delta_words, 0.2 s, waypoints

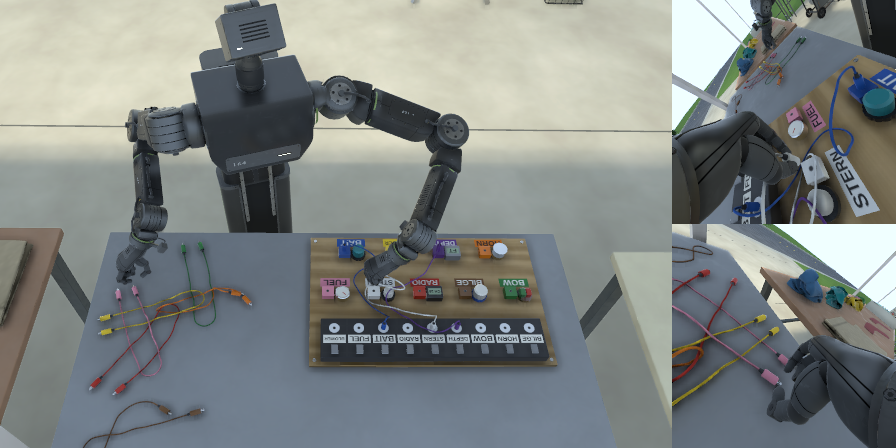R -517 1397 860, 9 98 -15, -85 0 -52, 13, tips 14 22 91, 14 57 91, 6 37 62, -8 34 55, -18 33 50. L 140 1343 839, 1 100 -5, 98 0 20, 2, tips 13 -29 104, 13 -49 105, 6 -38 53, -9 -36 47, -18 -35 43. Base. Camera 1436, 2 79 61, 100 -3 0

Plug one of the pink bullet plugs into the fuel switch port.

R left 5 down 8 near 4 cw 1 open 1t500500500i500499500m500500500r500500500l500500499 L right 1 down 7 tipnear 1 tipleft 2 close 2t501488496i502512495m500500500r500500500l501501501
